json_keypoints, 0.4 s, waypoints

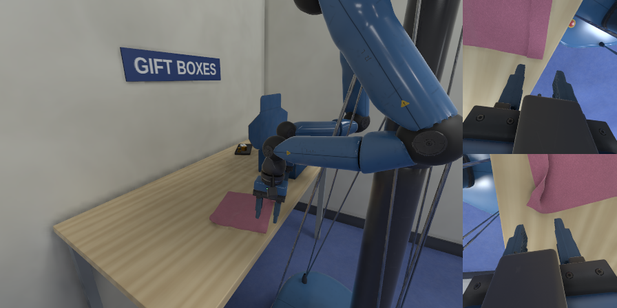R 256 -25 71, 10 3 -99, 96 25 11, 44. L 193 208 72, 10 3 -99, -96 -26 -10, 44. Base. Camera -65 743 471, 56 -77 -31, -82 -57 -4
{"right": {"points": [243.4, -28.4, 190.6, 225.4, -32.9, 67.9, 286.4, -16.7, 74.8]}, "left": {"points": [181.2, 205.0, 191.1, 162.0, 200.0, 68.4, 223.9, 216.4, 75.0]}, "base": [0.0, 0.0, 0.000]}

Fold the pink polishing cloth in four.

{"right": {"points": [357.6, 11.8, 156.1, 326.2, 7.4, 36.1, 387.2, 25.0, 36.3]}, "left": {"points": [295.1, 223.1, 156.3, 265.7, 209.7, 36.3, 327.4, 227.9, 36.4]}, "base": [-0.1, -0.1, 0.000]}
